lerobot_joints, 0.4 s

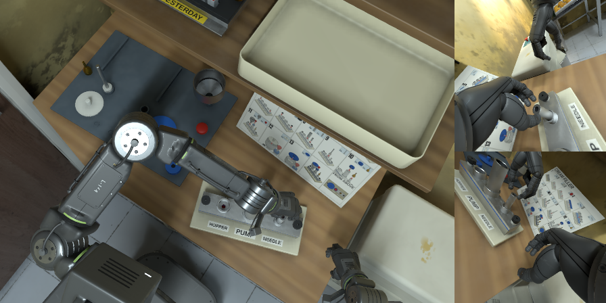R joints 120 87 -117 115 102 -56 -15, 453 -338 127, 0 0 -100, 77 64 0, 33, tips 13 17 104, 20 62 105, 5 62 105, -8 34 55, -18 32 50. L joints 119 2 -115 94 91 -35 46, 473 -160 150, 1 -3 -100, -61 79 -2, 23, tips 12 -21 104, 20 -58 105, 5 -57 105, -9 -35 48, -18 -34 44. Torso joints 724. Base. Camera 182 -125 1251, 29 17 -94, 60 -79 5
{"right_j1.pos": 119.6, "right_j2.pos": 87.3, "right_j3.pos": -116.6, "right_j4.pos": 114.7, "right_j5.pos": 101.7, "right_j6.pos": -56.0, "right_j7.pos": -15.3, "right_grip.pos": 41, "right_thumb_x.pos": 13.0, "right_thumb_y.pos": 16.5, "right_thumb_z.pos": 104.2, "right_index_x.pos": 19.7, "right_index_y.pos": 61.6, "right_index_z.pos": 105.2, "right_middle_x.pos": 5.2, "right_middle_y.pos": 62.0, "right_middle_z.pos": 105.3, "right_ring_x.pos": -8.0, "right_ring_y.pos": 34.0, "right_ring_z.pos": 55.2, "right_little_x.pos": -17.6, "right_little_y.pos": 32.5, "right_little_z.pos": 49.7, "left_j1.pos": 119.1, "left_j2.pos": 2.3, "left_j3.pos": -114.7, "left_j4.pos": 94.3, "left_j5.pos": 91.0, "left_j6.pos": -35.5, "left_j7.pos": 46.2, "left_grip.pos": 29, "left_thumb_x.pos": 12.0, "left_thumb_y.pos": -21.2, "left_thumb_z.pos": 104.0, "left_index_x.pos": 20.5, "left_index_y.pos": -57.7, "left_index_z.pos": 105.3, "left_middle_x.pos": 4.6, "left_middle_y.pos": -56.7, "left_middle_z.pos": 104.8, "left_ring_x.pos": -8.5, "left_ring_y.pos": -34.9, "left_ring_z.pos": 48.3, "left_little_x.pos": -18.5, "left_little_y.pos": -34.4, "left_little_z.pos": 43.7, "t1.pos": 724.3, "forward.pos": 0.0, "left.pos": 0.0, "turn_left.pos": 0.0}

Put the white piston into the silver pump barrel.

{"right_j1.pos": 119.6, "right_j2.pos": 87.3, "right_j3.pos": -116.6, "right_j4.pos": 114.8, "right_j5.pos": 101.7, "right_j6.pos": -56.0, "right_j7.pos": -15.3, "right_grip.pos": 41, "right_thumb_x.pos": 13.7, "right_thumb_y.pos": 16.0, "right_thumb_z.pos": 104.1, "right_index_x.pos": 19.9, "right_index_y.pos": 61.9, "right_index_z.pos": 105.2, "right_middle_x.pos": 5.6, "right_middle_y.pos": 61.5, "right_middle_z.pos": 104.8, "right_ring_x.pos": -8.0, "right_ring_y.pos": 34.0, "right_ring_z.pos": 54.7, "right_little_x.pos": -17.4, "right_little_y.pos": 32.4, "right_little_z.pos": 49.7, "left_j1.pos": 126.7, "left_j2.pos": 15.6, "left_j3.pos": -114.1, "left_j4.pos": 103.3, "left_j5.pos": 96.0, "left_j6.pos": -40.6, "left_j7.pos": 45.8, "left_grip.pos": 36, "left_thumb_x.pos": 12.8, "left_thumb_y.pos": -18.5, "left_thumb_z.pos": 104.0, "left_index_x.pos": 20.4, "left_index_y.pos": -60.3, "left_index_z.pos": 105.3, "left_middle_x.pos": 5.6, "left_middle_y.pos": -60.3, "left_middle_z.pos": 104.8, "left_ring_x.pos": -8.5, "left_ring_y.pos": -33.9, "left_ring_z.pos": 53.3, "left_little_x.pos": -17.5, "left_little_y.pos": -33.4, "left_little_z.pos": 47.7, "t1.pos": 724.5, "forward.pos": 0.0, "left.pos": 0.0, "turn_left.pos": 0.0}
